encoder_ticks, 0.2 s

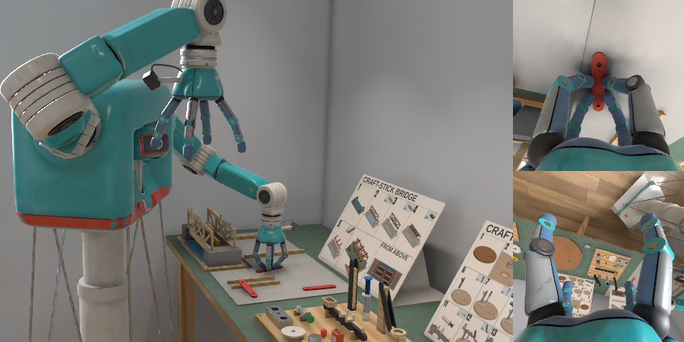R joints 67 92 -28 120 -61 114 145, 309 -371 480, 0 0 -100, 0 100 0, 126, tips 0 -73 123, 72 0 123, 0 72 123, -72 0 123. L joints 14 57 -37 99 -126 78 32, 355 405 13, -1 1 -100, 100 0 -1, 21, tips 0 16 122, 18 0 122, 0 -18 122, -18 0 123. Torso joints 566. Base. Camera 541 -1416 633, -12 98 -18, 99 13 2
2811,3091,1732,3419,1357,3340,3694,126,0,-73,123,72,0,123,0,72,123,-72,0,123,2206,2693,1631,3176,614,2934,2408,21,0,16,122,18,0,122,0,-18,122,-18,0,123,566,0,0,2048

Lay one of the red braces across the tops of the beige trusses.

2811,3090,1732,3419,1357,3340,3694,126,0,-73,123,72,0,123,0,72,123,-72,0,123,2208,2698,1634,3184,619,2940,2410,5,0,7,119,5,0,117,0,-5,117,-4,0,117,566,0,0,2048
